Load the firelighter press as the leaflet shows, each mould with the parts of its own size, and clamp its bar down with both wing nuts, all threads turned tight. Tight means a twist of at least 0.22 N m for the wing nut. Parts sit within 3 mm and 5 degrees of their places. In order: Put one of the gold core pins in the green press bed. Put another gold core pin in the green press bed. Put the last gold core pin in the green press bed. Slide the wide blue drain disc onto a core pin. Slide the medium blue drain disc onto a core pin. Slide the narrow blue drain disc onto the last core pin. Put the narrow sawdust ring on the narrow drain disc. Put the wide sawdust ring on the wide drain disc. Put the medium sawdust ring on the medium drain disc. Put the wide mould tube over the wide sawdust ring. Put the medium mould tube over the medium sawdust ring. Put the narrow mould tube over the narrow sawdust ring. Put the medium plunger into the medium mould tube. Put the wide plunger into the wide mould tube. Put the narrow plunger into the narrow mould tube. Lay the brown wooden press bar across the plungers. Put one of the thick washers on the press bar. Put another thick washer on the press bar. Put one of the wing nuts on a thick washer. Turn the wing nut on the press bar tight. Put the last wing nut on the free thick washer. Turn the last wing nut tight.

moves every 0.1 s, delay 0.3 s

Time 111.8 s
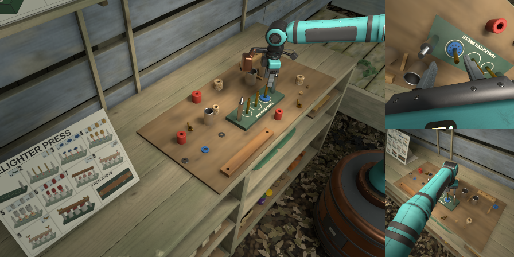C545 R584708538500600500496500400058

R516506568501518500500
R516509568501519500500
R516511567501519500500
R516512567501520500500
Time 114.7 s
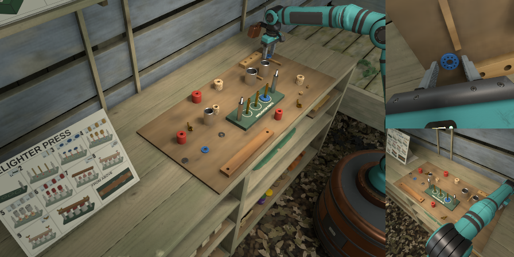C545 R604736627500600500423500436051

hold
hold
hold
hold
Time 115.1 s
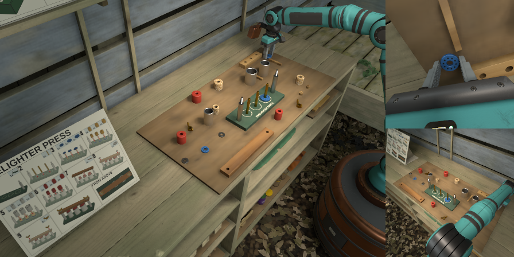C545 R604737627500600500423500436038

hold
hold
R500498498
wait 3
R501486498
R500474496
R496461483500502500500
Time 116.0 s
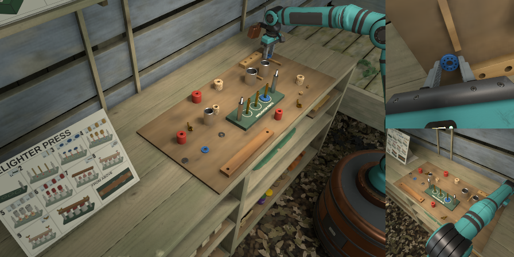C545 R604736627500600500423500436038

R491457468500505500500
R485459453500507500500
R482465443500508500500
R481471438500508500500
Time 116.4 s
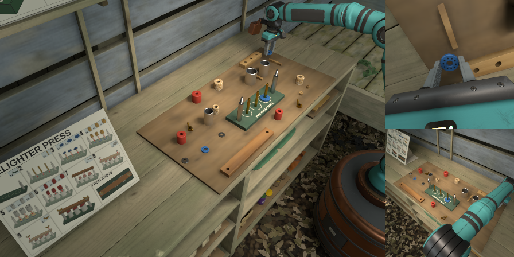C545 R603726623500600500422500438038

R481475436500508500500
R481478435500509500500
R481479435500509500500
R481480434500510500500
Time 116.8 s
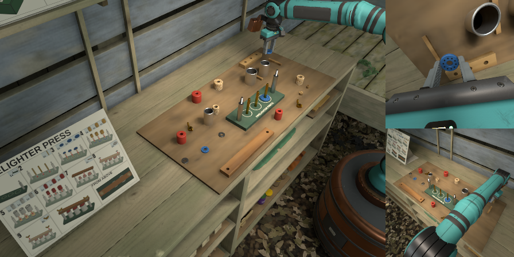C545 R596716603500600500416501446038

R480481434499510500500
R480482434499510501500
R480484434499510501500
R480485433500510500500
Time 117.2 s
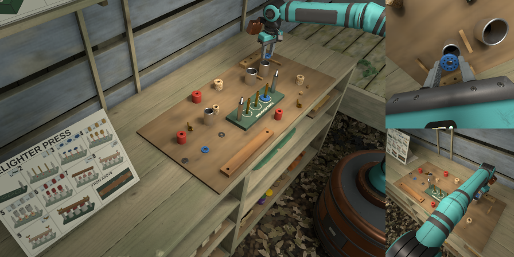C545 R589710582501600501410501456038

R480485433500510500500
R480486433500509500500
R481486433499509500500
R481488433499509500500
